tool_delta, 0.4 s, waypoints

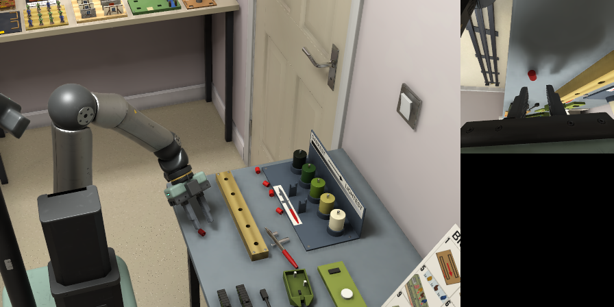R -62 1198 1174, 43 74 -51, 77 -1 64, 30. Base. Camera 1241, 1 63 77, 100 -1 0

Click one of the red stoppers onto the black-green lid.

R506493497496494495500 B500500500
